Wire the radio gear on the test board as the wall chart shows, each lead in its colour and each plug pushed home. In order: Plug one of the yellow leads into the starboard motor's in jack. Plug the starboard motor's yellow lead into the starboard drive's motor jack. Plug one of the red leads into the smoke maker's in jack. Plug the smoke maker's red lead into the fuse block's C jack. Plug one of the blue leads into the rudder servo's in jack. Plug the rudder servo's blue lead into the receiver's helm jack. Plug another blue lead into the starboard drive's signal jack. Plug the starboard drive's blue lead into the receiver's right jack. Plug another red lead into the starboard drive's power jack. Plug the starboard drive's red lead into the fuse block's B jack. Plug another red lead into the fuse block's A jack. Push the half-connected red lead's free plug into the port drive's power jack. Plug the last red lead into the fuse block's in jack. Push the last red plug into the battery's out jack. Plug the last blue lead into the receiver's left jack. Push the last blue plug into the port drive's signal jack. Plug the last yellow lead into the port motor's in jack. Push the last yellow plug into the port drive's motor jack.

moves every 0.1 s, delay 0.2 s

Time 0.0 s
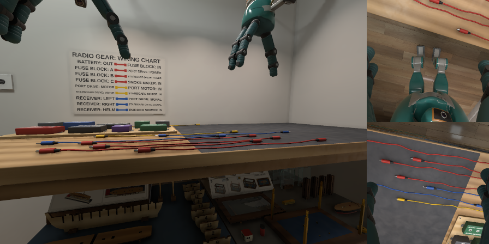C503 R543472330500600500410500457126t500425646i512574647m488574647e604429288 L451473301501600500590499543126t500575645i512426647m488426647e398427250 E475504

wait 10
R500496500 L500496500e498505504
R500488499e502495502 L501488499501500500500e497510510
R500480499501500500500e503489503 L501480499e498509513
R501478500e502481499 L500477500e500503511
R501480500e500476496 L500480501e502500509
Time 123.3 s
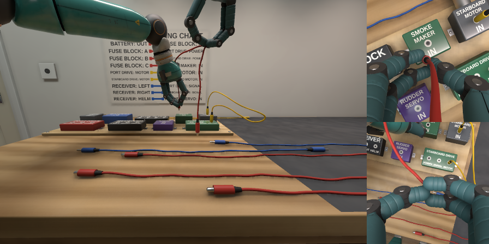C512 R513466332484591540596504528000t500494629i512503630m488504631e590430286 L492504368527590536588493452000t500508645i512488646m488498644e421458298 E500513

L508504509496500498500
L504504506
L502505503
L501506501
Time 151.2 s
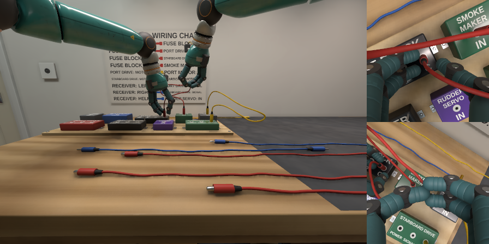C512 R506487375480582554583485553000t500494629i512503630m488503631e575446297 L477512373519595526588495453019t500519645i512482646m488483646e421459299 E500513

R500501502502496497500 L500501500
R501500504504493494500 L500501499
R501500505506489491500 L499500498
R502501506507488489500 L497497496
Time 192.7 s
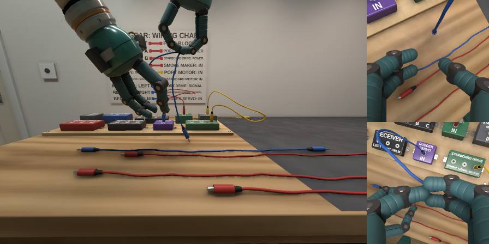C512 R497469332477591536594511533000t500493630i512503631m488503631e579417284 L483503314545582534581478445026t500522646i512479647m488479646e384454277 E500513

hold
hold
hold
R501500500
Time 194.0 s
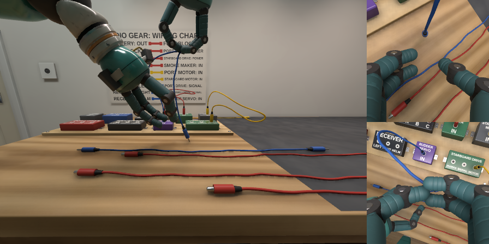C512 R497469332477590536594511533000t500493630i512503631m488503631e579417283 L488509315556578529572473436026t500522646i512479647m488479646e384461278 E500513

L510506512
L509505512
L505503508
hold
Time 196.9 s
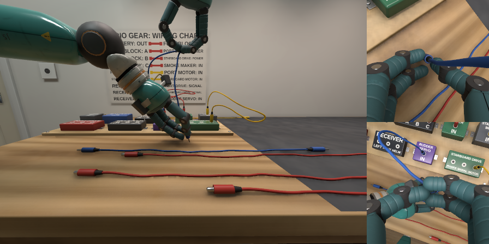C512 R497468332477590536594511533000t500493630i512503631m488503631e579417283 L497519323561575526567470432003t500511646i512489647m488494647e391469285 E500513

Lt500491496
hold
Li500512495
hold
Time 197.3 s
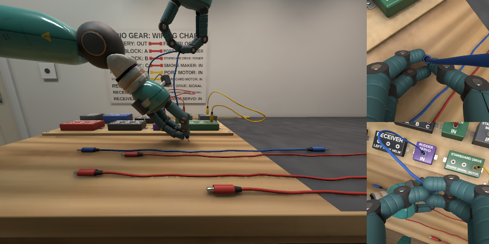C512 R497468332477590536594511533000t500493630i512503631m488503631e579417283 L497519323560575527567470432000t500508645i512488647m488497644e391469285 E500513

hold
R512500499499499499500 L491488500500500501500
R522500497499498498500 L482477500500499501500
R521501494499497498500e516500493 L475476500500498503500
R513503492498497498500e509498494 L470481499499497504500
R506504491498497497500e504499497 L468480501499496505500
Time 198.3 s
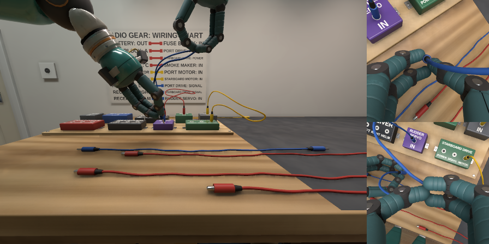C512 R507473331479593531592508539000t500493630i512503631m488503631e588420285 L481508328553580529573474437000t500508645i512488647m488497644e383460279 E500513

R496503490498498497500 L485468510499496505500
R490503495499498498500 L484473514499496505500
R485502502499497498500 L481479518499496505500
R480503510498497498500 L478488521498497505500
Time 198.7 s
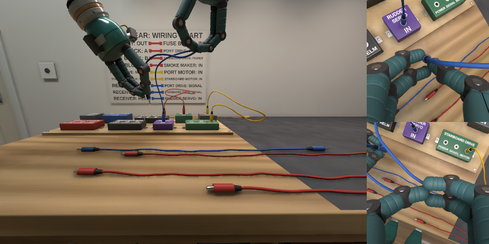C512 R507474327481594529590505543000t500493630i512503631m488503631e587420285 L473495331545584530578479442000t500508645i512488647m488497644e383452276 E500513

R477505516498497498500 L476497523498496505500
R477510518499497498500 L478507522499496505500
R480516517499497498500 L481515518500496505500
R484524513499497498500e478508510 L485524512499496505500
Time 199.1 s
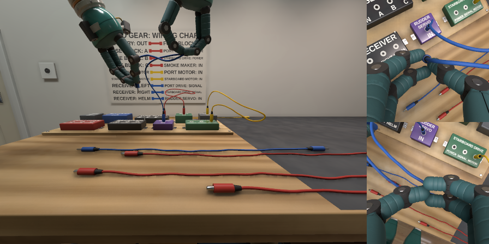C512 R500475329483595526589504546000t500493630i512503631m488503631e578421289 L465489339539587530582482446000t500508645i512488647m488497644e384450277 E500513

R486530509499497498500e482510509 L488531508499496505500
R488533506500497498500 L490536506
R490534504499498498500 L491534504500499502500
R494520502 L494520502
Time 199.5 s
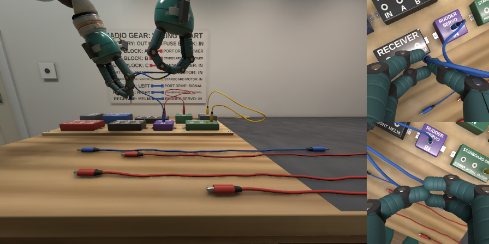C512 R490482332485596523586501550000t500493630i512503631m488503631e566422290 L455496342529591531587489451000t500508645i512488647m488497644e383450275 E500513

L498506501
R500500500 L500500500
hold
hold
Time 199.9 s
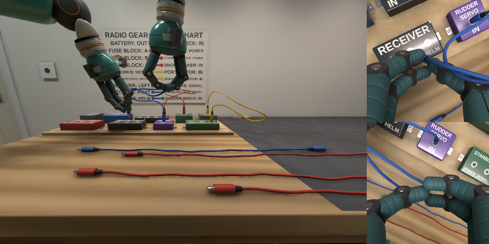C512 R488495337487597522585500552000t500493630i512503631m488503631e564430297 L454508347527591531587490453000t500508645i512488647m488497644e383457278 E500513

hold
L505502505
L510503510e511500511
L511504511
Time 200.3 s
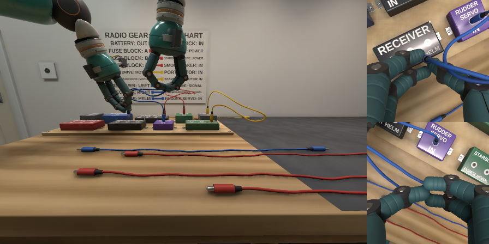C512 R487492333487597522586500552000t500493630i512503631m488503631e563427293 L452505343527591531587490452000t500508645i512488647m488497644e382453275 E500513

L508504508500499500500
L504505505
L502505503
L501505501
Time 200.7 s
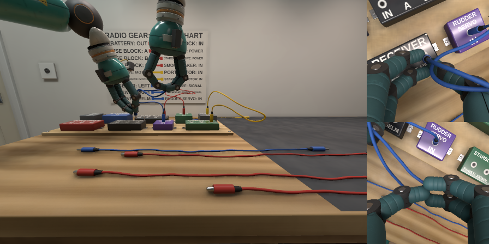C512 R487492333487597522586500552000t500493630i512503631m488503631e563427292 L456507347527591531588490453000t500508645i512488647m488497644e385454279 E500513

L501505500
L500505500
L500504500
L500504500
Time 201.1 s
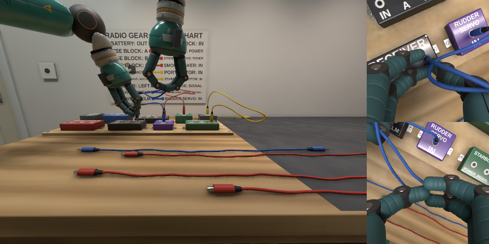C512 R487492333487597522586500552000t500493630i512503631m488503631e563427293 L457509348527591531588490453000t500508645i512488647m488497644e386455280 E500513

L500505499
hold
hold
hold
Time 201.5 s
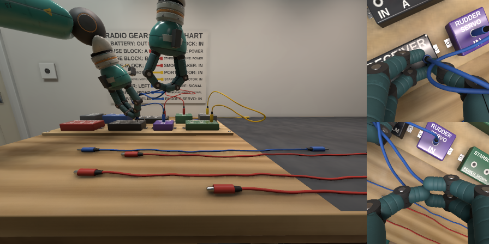C512 R487492333487597522586500552000t500493630i512503631m488503631e563427293 L457511348527591531588490453000t500508645i512488647m488497644e386456280 E500513

L500502500t500485492i500516493m500507496
Lt500478487i500522490m500513493
L500501500t500477486i500523489
L500501500t500478487
L501502500
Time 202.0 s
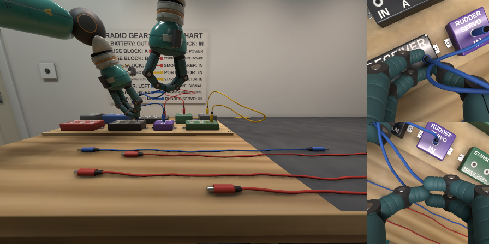C512 R487492333487597522586500552000t500493630i512503631m488503631e563427293 L457511348527591531588490453000t500507644i512488647m488500643e386456280 E500513

L501504500
L500506500
L500509500
L500511500
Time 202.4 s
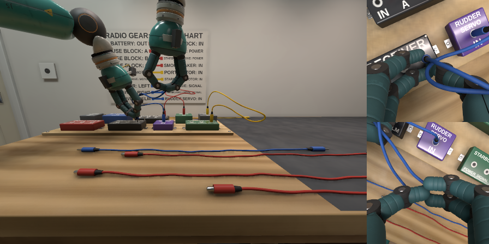C512 R487492333487597522586500552000t500493630i512503631m488503631e563427293 L457511348527591531588490453000t500506644i512488647m488501642e386456280 E500513

L499511499
hold
hold
L500509500
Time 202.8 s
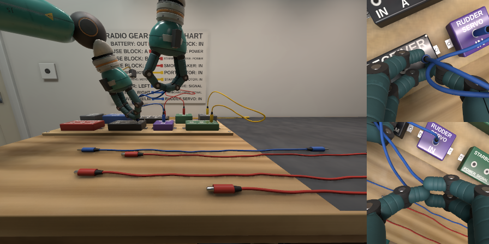C512 R487492333487597522586500552000t500493630i512503631m488503631e563427293 L457513348527591532588490453000t500506643i512488647m488501642e386457280 E500513

hold
hold
L500509499
L500509498
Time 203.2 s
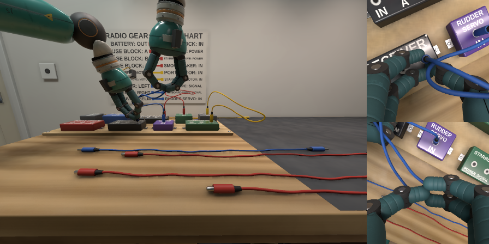C512 R487492333487597522586500552000t500493630i512503631m488503631e563427293 L457513348527591532588490453000t500506643i512488647m488501642e386457280 E500513

L500509497
hold
L500509498
L501507498
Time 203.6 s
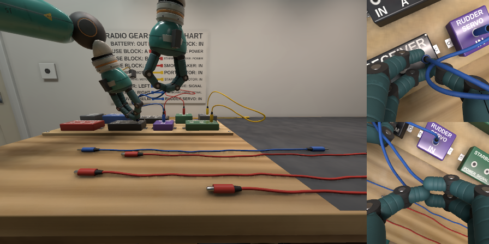C512 R487492333487597522586500552000t500493630i512503631m488503631e563427293 L457513348527591532588491453000t500506643i512488647m488501642e386457280 E500513

hold
L500506499
L500506500
L500506500
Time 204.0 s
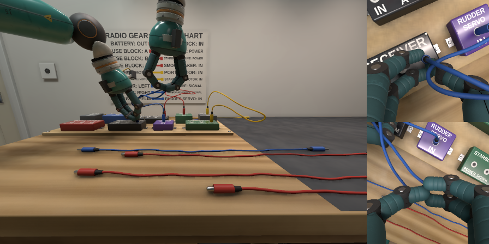C512 R487492333487597522586500552000t500493630i512503631m488503631e563427293 L457514348527591532588491453000t500505643i512488647m488501642e386457280 E500513

L499506500
hold
L500506500
hold
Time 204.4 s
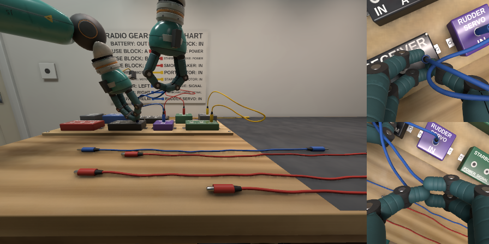C512 R487492333487597522586500552000t500493630i512503631m488503631e563427293 L457514348527591532588490453000t500505643i512488647m488501642e386457280 E500513

hold
L500507499
L500508499
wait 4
L500505499
L500503499
L500500500
L500498500
hold
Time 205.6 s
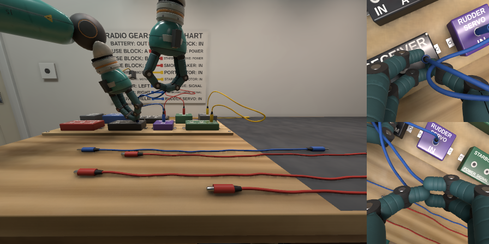C512 R487492333487597522586500552000t500493630i512503631m488503631e563427293 L457513348527591532588490453000t500505643i512488647m488501642e386457280 E500513

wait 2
Lt500482490i500521490m500507496
Lt500494496i500510495m500497500
Lt500509501i500498498m500485503
Lt500514502i500494499m500482504
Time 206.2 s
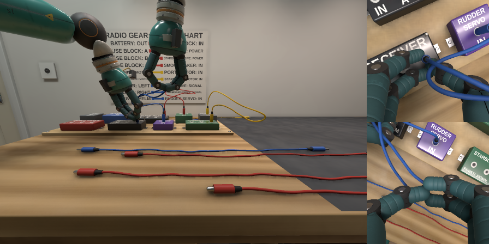C512 R487492333487597522586500552000t500493630i512503631m488503631e563427292 L457513348527591531588490453000t500506643i512488647m488501642e386457280 E500513

Lt500515502i500493499m500484503
Lt500509502i500494500m500491502
Lt500503501i500497501
hold
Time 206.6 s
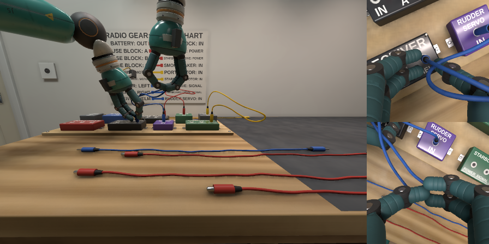C512 R487492333487597522586500552000t500493630i512503631m488503631e563427292 L457513348527591531588490453016t500517645i512483646m488485646e386457280 E500513

L500501500t500499500i500501500
hold
L500501499
L499500498
L498498497
L497495494
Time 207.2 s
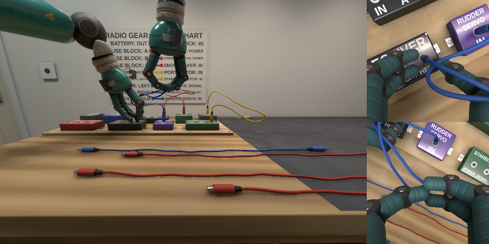C512 R487492333487597522586500552000t500493630i512503631m488503631e563427293 L457513348527591531588490453022t500520646i512481646m488482647e386457280 E500513

R500501497 L494491489
R499503491501499501500 L492487485
R498506484502499502500 L492483483
R496510476503499504500 L492481483
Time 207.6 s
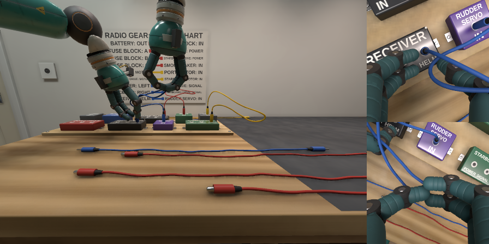C512 R487492333487597522586500552000t500493630i512503631m488503631e563427292 L456511346527591531588490453022t500520646i512481646m488482647e384456278 E500513

R494514472504499505500 L493481486
R492518472505499506500 L495481490
R491520474504500506500t500502498i500500499m500499499e500498499 L497483494e497489494
R491522477504499505500t500490501i500512501m500511501e496499500 L498487496
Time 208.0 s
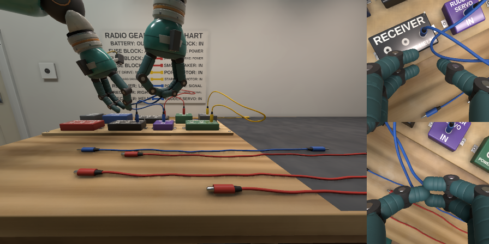C512 R485495325482595525585502553000t500493630i512503631m488503631e566426292 L452504338527591531588490453022t500520646i512481646m488481647e379452272 E500513

R492518482503499504500t500478502i500520501m500520501 L498492497
R494512488t500476502i500524501m500525501 L499497499
R497507493501500501500t500481501i500518501
Ri500514500m500514500
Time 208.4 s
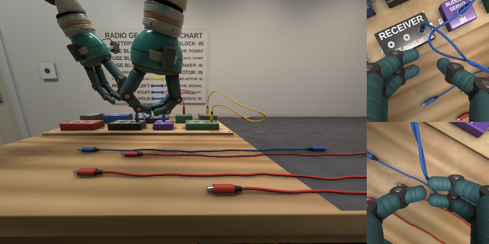C512 R481505314474591532584505554009t500485630i512512631m488511631e565426292 L451497335527591531588490453022t500520646i512481646m488481647e378449270 E500513

hold
hold
R500498499t500499500
R500494497
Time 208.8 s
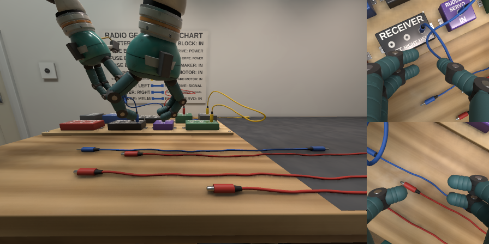C512 R482510316473591533584505554046t500467631i512530632m488530632e566430296 L453500339527591531588490453022t500520646i512481646m488481647e380452273 E500513

R500490495
R500488494
R500486494
R500484495
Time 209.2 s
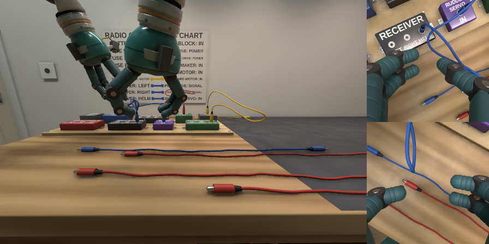C512 R482507315473591533584505554050t500466631i512533632m488533632e567428296 L453500339527591531588490453022t500520646i512481646m488481647e380452273 E500513

R500482497
R500480498e502489493
R500484499
hold
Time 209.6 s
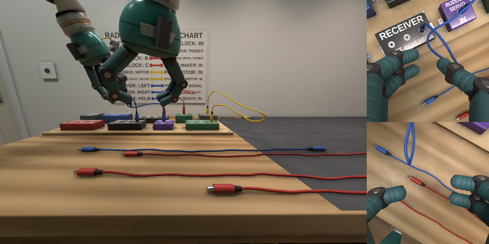C512 R480497309473591533584505554050t500466631i512533632m488533632e566422289 L451497336527591531588490453022t500520646i512481646m488481647e378448270 E500513

R500499500
L500500500
hold
hold
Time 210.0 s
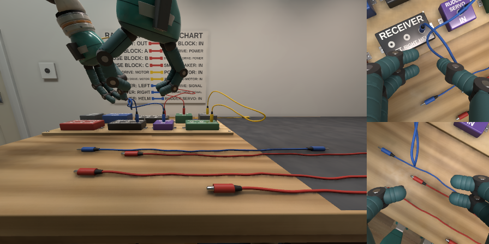C512 R482496312473591533584505554050t500466631i512533632m488533632e568422292 L453500339527591531588490453022t500520646i512481646m488481647e380452273 E500513

R507487501499493497500t500505498i500495499m500495499 L506482494501502498500t500502500i500498500m500498500
R516476503498486494500t500512498i500488499m500488499 L514466487502503495500
R522476503498484494500i500488499 L521467479502503494500m500498500
R525483502497484494500t500511499i500488499m500488499 L525479475502503494500
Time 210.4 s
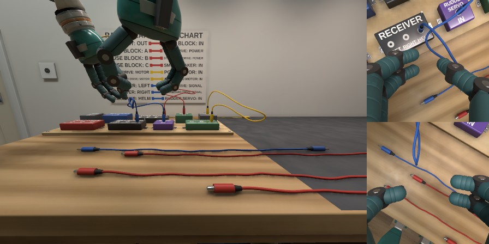C512 R482496312473591532583505556050t500466631i512533632m488533632e570422292 L453499339527591531588490453022t500520646i512481646m488481647e380451273 E500513

R528490503497484493500t500500499i500499499m500499499 L530491472502504494500
R531496504498484493500t500501499i500499499m500499499 L533503470502504494500
R533499504498484493500t500502500i500495500m500495500e524506494 L530512472502504494500e500501502
R534501503497484493500t500502500i500496500m500495500e523506494 L525516476502503494500e500502501
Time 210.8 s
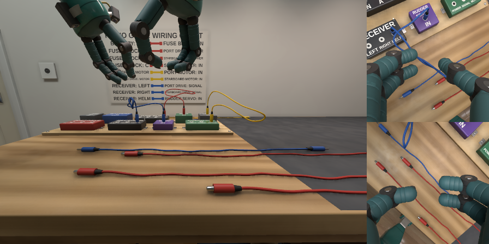C512 R494486313476595521565499576024t500479629i512520630m488520631e581423290 L465486328538586533583483448026t500522646i512479646m488479647e380448271 E500513

R531504503497484493500t500504501i500496501e520508496 L517515483502502496500
R527508503498484494500t500504500i500497500m500497500e516510498 L510512491
R521517503498484494500e509510501 L504507496
R516524502498483493500t500499500i500499500m500499500
